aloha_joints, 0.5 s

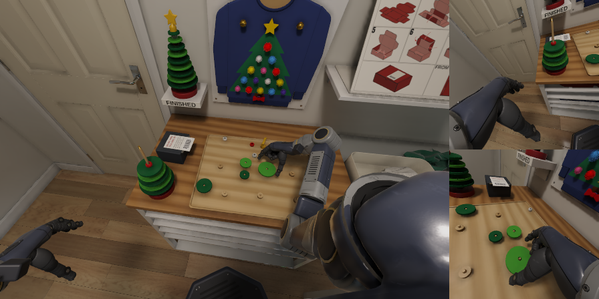R joints 40 22 6 84 41 -101 -43, 433 -355 50, -10 38 -92, 97 26 0, 59, tips 16 -4 125, 15 97 125, 6 43 74, -10 41 66, -21 39 59. L joints -63 -45 89 134 61 -81 14, 332 271 167, 0 -26 -97, -100 0 0, 96, tips 15 12 123, 21 -106 124, 4 -106 125, -13 -107 122, -28 -104 102. Torso joints 619. Base. Head -22 50. Camera 103 -29 656, 60 -24 -77, -37 -93 0
[-1.099, -0.777, 1.562, 2.343, 1.066, -1.409, 0.241, 1.00, 0.015, 0.012, 0.123, 0.021, -0.106, 0.124, 0.004, -0.106, 0.125, -0.013, -0.107, 0.122, -0.028, -0.104, 0.102, 0.700, 0.384, 0.112, 1.465, 0.722, -1.763, -0.758, 0.62, 0.016, -0.004, 0.125, 0.015, 0.097, 0.125, 0.006, 0.043, 0.074, -0.010, 0.041, 0.066, -0.021, 0.039, 0.059, 0.619, 0.000, 0.000, 0.000, -0.384, 0.872]

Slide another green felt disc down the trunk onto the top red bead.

[-1.099, -0.777, 1.562, 2.343, 1.066, -1.409, 0.241, 1.00, 0.015, 0.012, 0.123, 0.021, -0.106, 0.124, 0.004, -0.106, 0.125, -0.013, -0.107, 0.122, -0.028, -0.104, 0.102, 0.699, 0.362, 0.112, 1.431, 0.718, -1.721, -0.795, 0.62, 0.016, -0.004, 0.125, 0.015, 0.097, 0.125, 0.006, 0.043, 0.074, -0.010, 0.041, 0.066, -0.021, 0.039, 0.059, 0.619, 0.000, 0.000, 0.000, -0.383, 0.872]
